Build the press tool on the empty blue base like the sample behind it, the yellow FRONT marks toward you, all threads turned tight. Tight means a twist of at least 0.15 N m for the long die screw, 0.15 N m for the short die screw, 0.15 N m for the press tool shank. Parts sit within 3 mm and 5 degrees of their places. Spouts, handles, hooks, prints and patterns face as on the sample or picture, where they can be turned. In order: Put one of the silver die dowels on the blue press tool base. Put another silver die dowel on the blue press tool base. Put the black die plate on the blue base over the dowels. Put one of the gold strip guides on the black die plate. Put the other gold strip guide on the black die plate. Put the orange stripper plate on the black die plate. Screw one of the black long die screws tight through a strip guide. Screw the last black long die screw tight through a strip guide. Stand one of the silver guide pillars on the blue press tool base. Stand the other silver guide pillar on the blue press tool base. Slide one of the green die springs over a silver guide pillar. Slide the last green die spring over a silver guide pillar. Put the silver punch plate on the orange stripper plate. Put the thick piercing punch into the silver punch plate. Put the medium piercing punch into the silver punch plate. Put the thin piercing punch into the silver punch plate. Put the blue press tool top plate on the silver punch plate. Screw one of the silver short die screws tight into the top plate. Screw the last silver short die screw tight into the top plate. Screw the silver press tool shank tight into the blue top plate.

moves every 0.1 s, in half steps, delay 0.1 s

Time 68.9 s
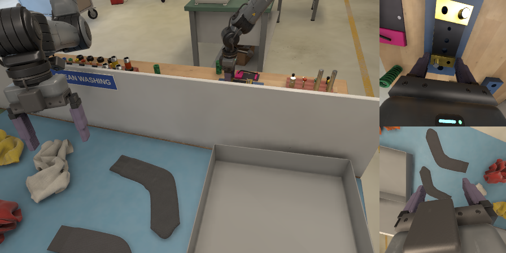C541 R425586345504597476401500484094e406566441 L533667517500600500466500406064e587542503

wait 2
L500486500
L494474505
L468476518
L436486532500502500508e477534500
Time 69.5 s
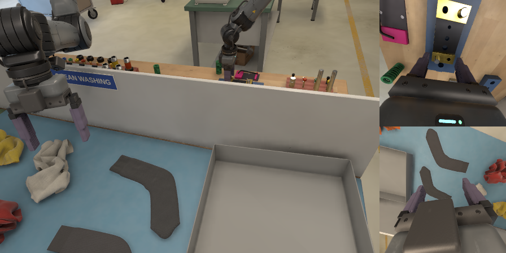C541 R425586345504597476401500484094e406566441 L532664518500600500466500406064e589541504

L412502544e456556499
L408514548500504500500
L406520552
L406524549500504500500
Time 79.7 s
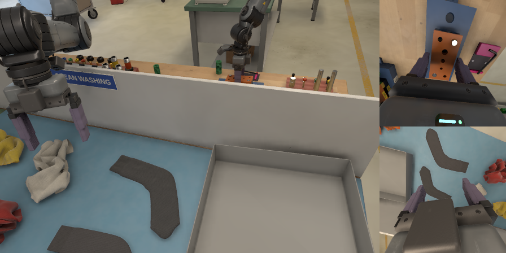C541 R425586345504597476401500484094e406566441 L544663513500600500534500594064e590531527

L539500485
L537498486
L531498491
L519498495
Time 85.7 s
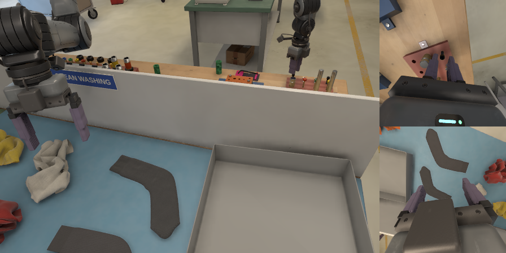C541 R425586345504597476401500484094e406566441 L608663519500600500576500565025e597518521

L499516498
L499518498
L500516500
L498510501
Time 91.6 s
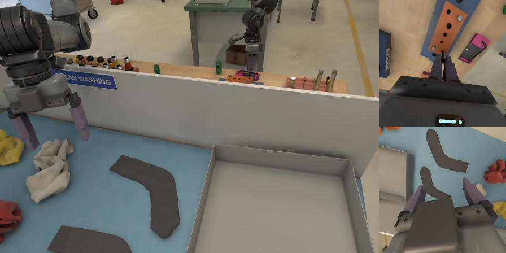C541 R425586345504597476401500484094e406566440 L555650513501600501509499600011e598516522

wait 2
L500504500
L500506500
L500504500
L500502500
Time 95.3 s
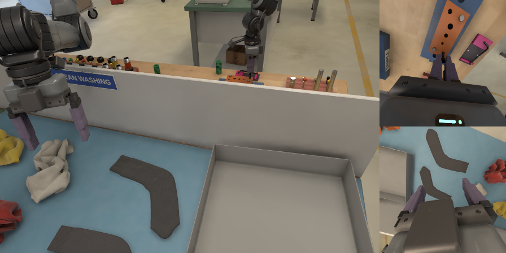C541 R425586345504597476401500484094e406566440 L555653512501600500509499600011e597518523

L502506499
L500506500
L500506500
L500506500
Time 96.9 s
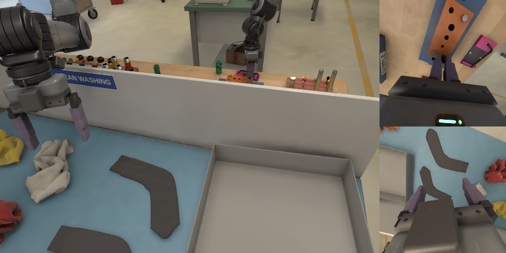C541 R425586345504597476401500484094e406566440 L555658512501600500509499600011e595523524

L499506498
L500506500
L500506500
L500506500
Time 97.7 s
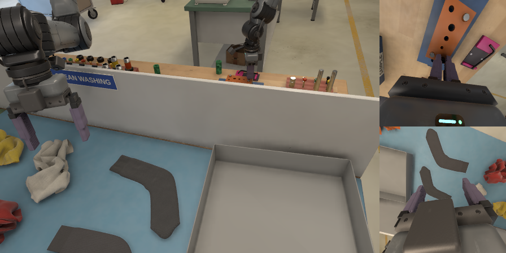C541 R425586345504597476401500484094e406566440 L555661513501600500509499600011e594525525

L500508497
hold
hold
L500508500
L500506500
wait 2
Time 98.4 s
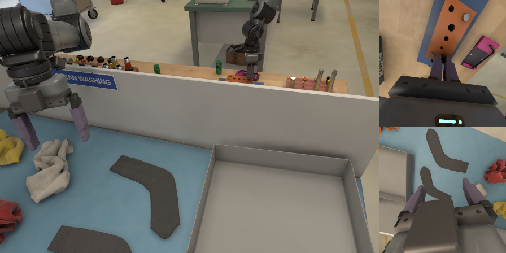C541 R425586345504597476401500484094e406566441 L555661513501600501509499600011e594525525

L500500500
hold
R500500500
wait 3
L499502498498500501500
L499502498500500503500
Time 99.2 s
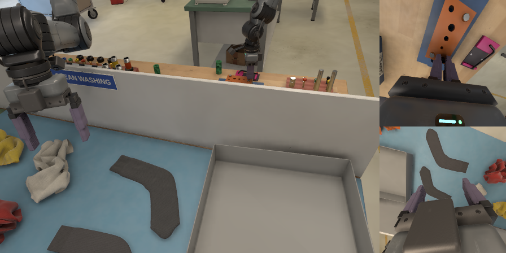C541 R425586345504597476401500484094e406566441 L555661513501600500509500600011e594525525

hold
L499504498
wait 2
L499504498500516500500
L499504498500538500500
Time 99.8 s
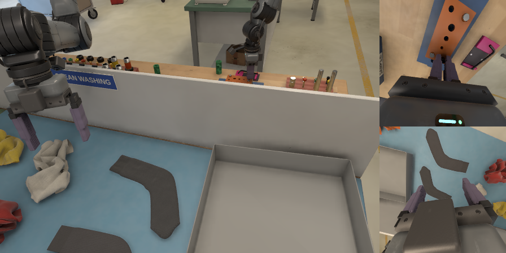C541 R425586345504597476401500484094e406566441 L555661513500600500509500600011e594525525

L499504498498572501500
L499504498498602501500
L499504498500616500500
L499504498500620500500
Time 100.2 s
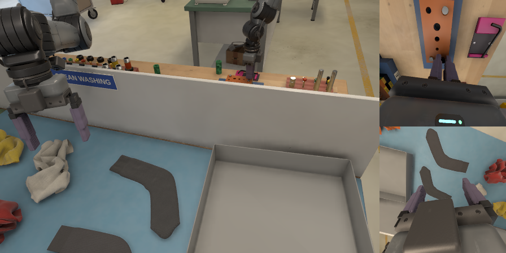C541 R425586345504597476401500484094e406566441 L555661513500600500556500583011e594525523

L499504498500620500500
L499502498500618500500
L499502498500618500500
L499502498500618500500
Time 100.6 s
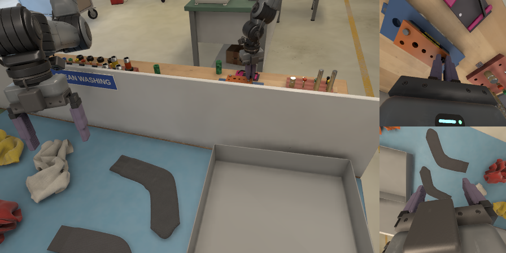C541 R425586345504597476401500484094e406566441 L555661513500600500600500507011e595525521

L499502498500620500500
L499502498500620500500e502504483
L499502498500618500500
L499502498500618500500
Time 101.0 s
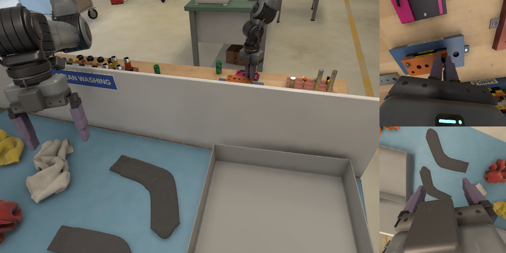C541 R425586345504597476401500484094e406566441 L555661513500600500567500426011e595525519

L499502498500618500500
L499502498500618500500
L499502498500618500500
L499502498500618500500
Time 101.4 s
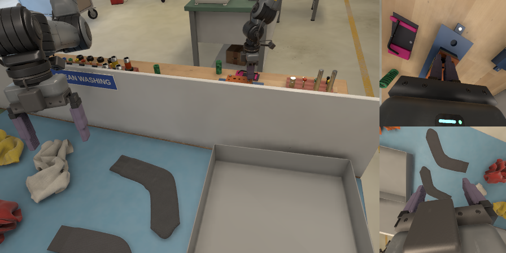C541 R425586345504597476401500484094e406566441 L555661513500600500484500401011e596525517

L499502498502618499500
L499502498502618499500
L499502498500618500500
L499502498500618500500
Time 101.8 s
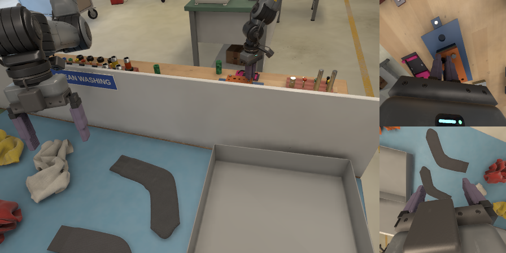C541 R425586345504597476401500484094e406566441 L555661513500600500413500450011e596525515

L499502498501618502500e502502483
L499502498501618502500
L499502498500618500500
L499502498498612501510
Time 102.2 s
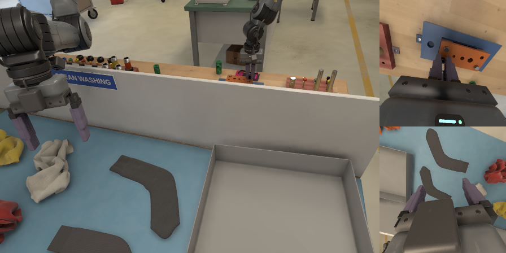C541 R425586345504597476401500484094e406566441 L555661513500600500407500537011e596526512

L499502498501584502505
L499502498500552500500
L499502498500526500500
hold
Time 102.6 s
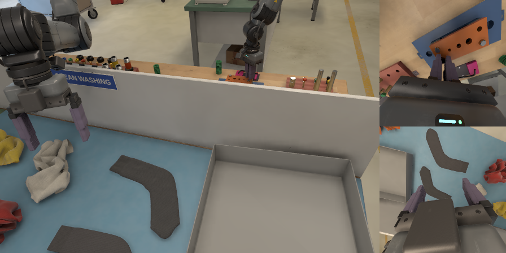C541 R425586345504597476401500484094e406566441 L555661513500600500448500585012e596526510

hold
hold
hold
hold
L501494502500484500500
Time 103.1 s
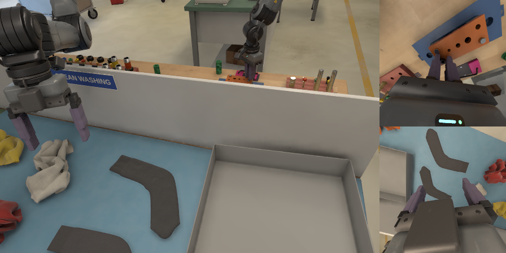C541 R425586345504597476401500484094e406566440 L555662512500600500451500587016e596526510

L501490502500462500500
L500494500500428500500
L500498500500398500500
L500500500500384500500
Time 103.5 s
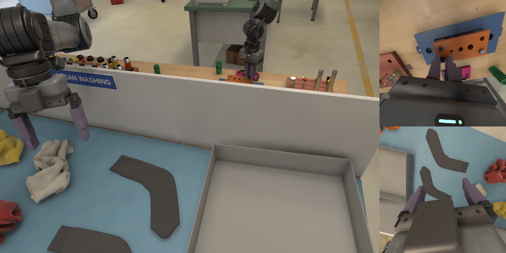C541 R425586345504597476401500484094e406566440 L555660512500600500420500560016e597525511

L500500500500382500500
L500500500499382498500
L500500500499382498500
L500500500500382500500e500500503
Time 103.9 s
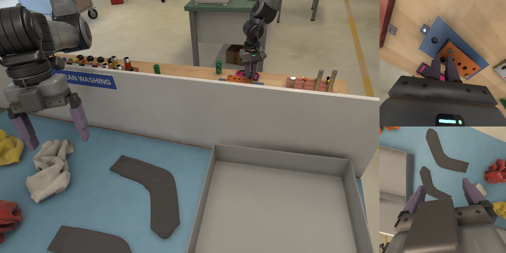C541 R425586345504597476401500484094e406566440 L555660512500600500403500475016e596524514

L500500500500382500500
L500500500500382500500
L500500503500382500500
L500500500500382500500
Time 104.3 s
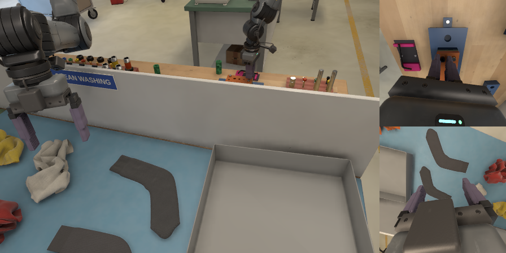C541 R425586345504597476401500484094e406566440 L555660513500600500459500409016e596524515

L500500500500382500500
L500500500500384500500
L500500500500384500500
L500500500500382500500
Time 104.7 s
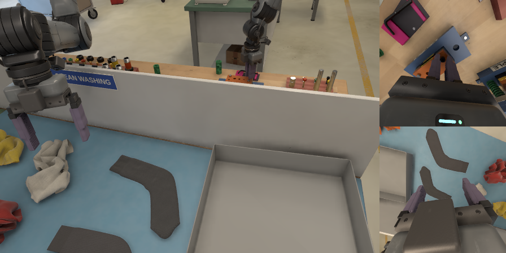C541 R425586345504597476401500484094e406566440 L555660513500600500545500411016e596524518

L500500500500382500500
L500500500500382500500
L500500500500382500500e500500503
L500502500500382500500
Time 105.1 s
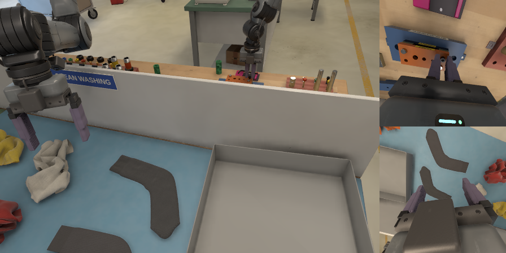C541 R425586345504597476401500484094e406566440 L555660513500600500598500480016e595524520

L500502497500382500500
L498500501500382500500
L500500500500386500484
L500502500500414500500
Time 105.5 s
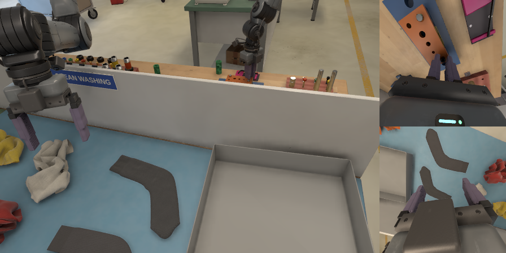C541 R425586345504597476401500484094e406566440 L555660513500600500577500564016e595524522

L500502500500448500500
L500500500500476500500
hold
hold
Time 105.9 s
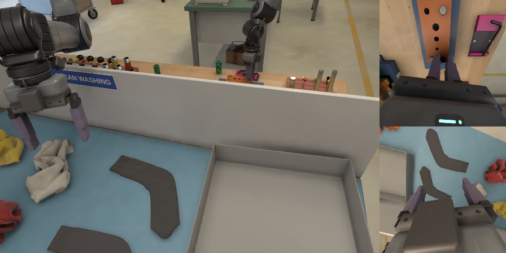C541 R425586345504597476401500484094e406566440 L556661512500600500551500586016e595524523

L498500501
hold
hold
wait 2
L497500500500516500500
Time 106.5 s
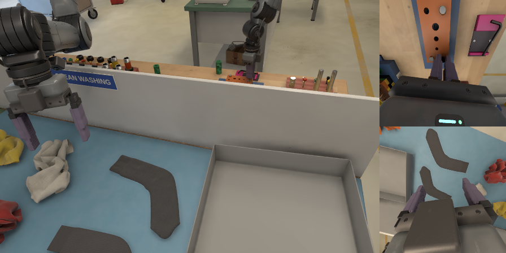C541 R425586345504597476401500484094e406566440 L556661513500600500551500586011e595524523

L497500500500538500500
L497500500501568502500
L498500501501596502500
L498500501500610500500
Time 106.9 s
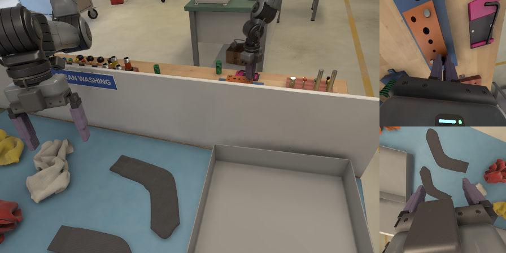C541 R425586345504597476401500484094e406566440 L556661513500600500580500561011e595525522

L498500501500612500500
L500500500500610500500
L500500500500612500500e504500482
L500500500500612500500
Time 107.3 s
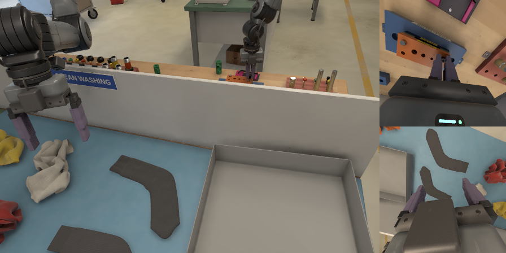C541 R425586345504597476401500484094e406566440 L555661513500600500598500480010e595525521

L500500500500612500500
L500500500500612500500
L500500500500610500500
L500500500500610500500
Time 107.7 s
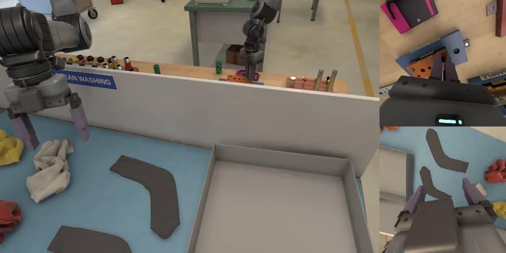C541 R425586345504597476401500484094e406566441 L555661513500600500550500413010e596525518

L500500500500612500500
L500500500500612500500
L500500500500612500500
L502500499500612500500
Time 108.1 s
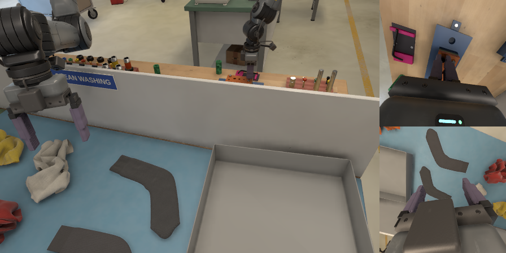C541 R425586345504597476401500484094e406566441 L555661513500600500468500405010e596525516

L502500499500610500500
L502500499500610500500
L500500497500612500500
L500500497500612500500e500504484
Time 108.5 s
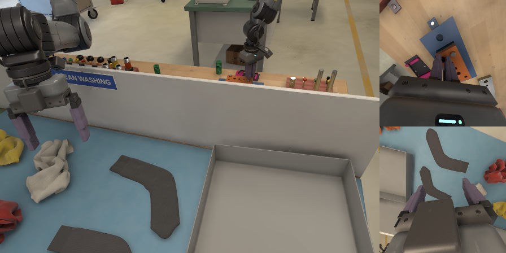C541 R425586345504597476401500484094e406566441 L555661513500600500408500461010e596525514

L500500497500610500500
L499500498500610500500
L499500498500612500500
L499500498500612500500
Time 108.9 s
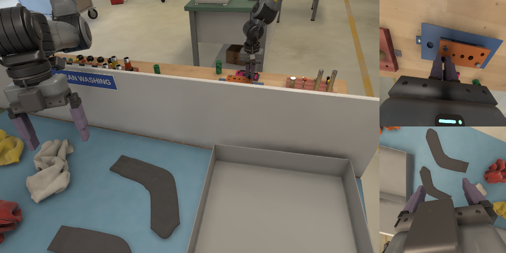C541 R425586345504597476401500484094e406566441 L556661513500600500410500543010e596525512

L499500498498606501510
L499500498500580500506
L499500498500550500500
L499500498500524500500
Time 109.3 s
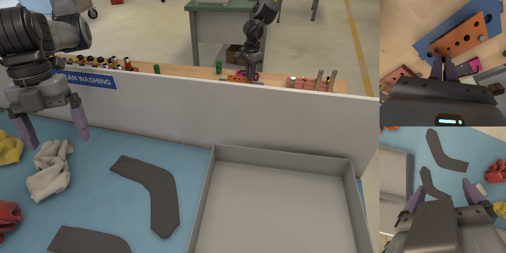C541 R425586345504597476401500484094e406566441 L556661513500600500458500591010e597525510

hold
hold
hold
hold
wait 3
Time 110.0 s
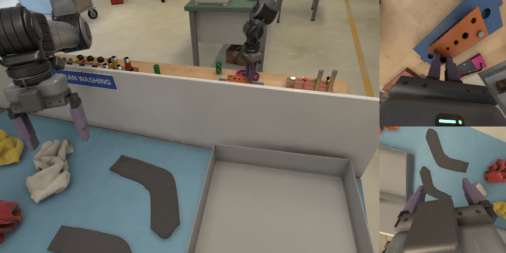C541 R425586345504597476401500484094e406566441 L556661512500600500464500593017e597525510

L497500502
hold
hold
hold
L500498500501484502500
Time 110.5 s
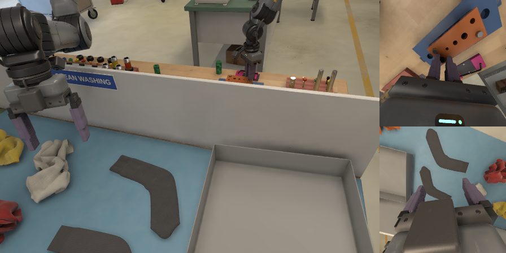C541 R425586345504597476401500484094e406566441 L555661513501600500464500593017e597525510

L502496499501462502500
L502498499500430500500
L500500500499398498500
L500500500499384498500
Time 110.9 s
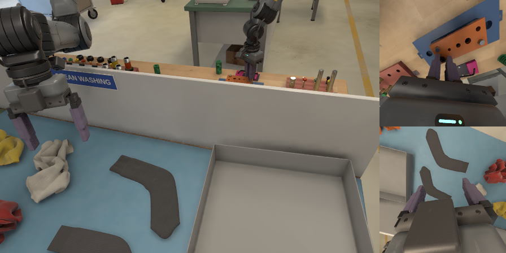C541 R425586345504597476401500484094e406566441 L555660513500600500438499578016e597525511

L502498499500382500500
L502500499500382500500e500498503
L500500500500382500500
L500500500500382500500
